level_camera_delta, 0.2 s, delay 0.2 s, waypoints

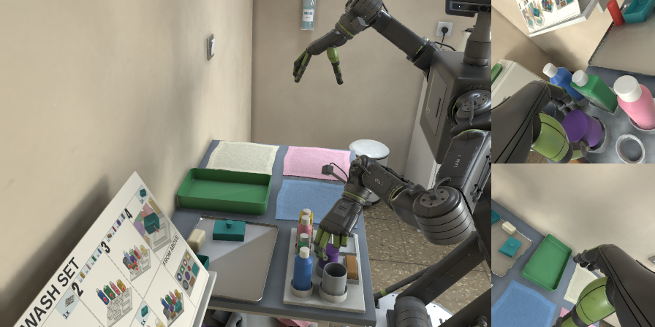R 207 380 1211, 0 100 0, -99 0 17, 96, tips 15 -12 123, 21 106 124, 4 106 125, -13 107 122, -28 104 102. L 219 731 901, -3 100 -8, 69 8 72, 43, tips 15 -17 125, 24 -74 125, 6 -75 125, -10 -42 56, -22 -42 51. Base. Camera 818, 0 47 88, 100 -1 0

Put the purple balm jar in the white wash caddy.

R499500500500500500500 L500508501502500501486t501483497i499508498m500509498r501501500l500500500 B500500500
